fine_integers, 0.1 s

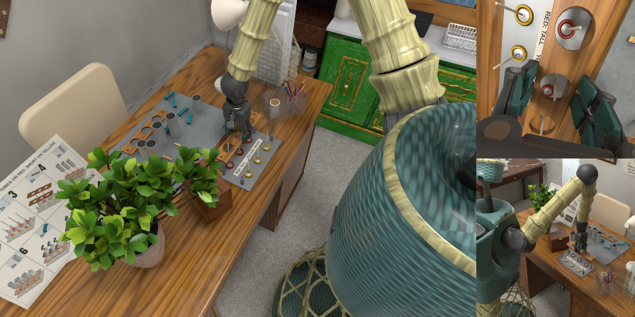R 546 -342 121, -1 -4 -100, 98 -22 0, 55. Base. Camera 296 335 942, 21 -56 -80, -95 -32 -3
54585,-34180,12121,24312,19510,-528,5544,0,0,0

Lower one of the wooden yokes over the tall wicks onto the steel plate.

54517,-34161,9388,24274,19499,-448,4563,-5,4,-4
